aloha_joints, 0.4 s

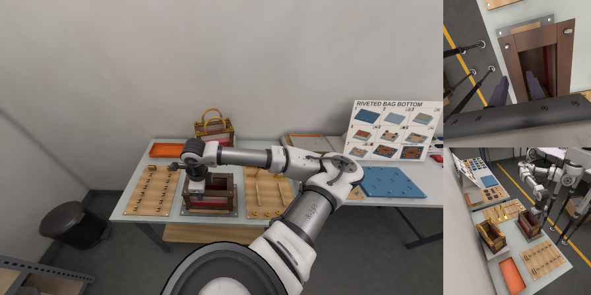R joints 53 90 -90 138 -90 90 -5, 552 92 127, 1 0 -100, 100 1 1, 36. Torso joints 675. Base. Camera 252 3 664, 72 3 -70, 4 -100 0
[0.918, 1.572, -1.569, 2.409, -1.575, 1.569, -0.086, 0.33, 0.675, 0.000, 0.000, 0.000]

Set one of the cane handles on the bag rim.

[1.044, 1.611, -1.462, 2.347, -1.472, 1.617, -0.270, 0.29, 0.675, 0.000, 0.000, 0.000]
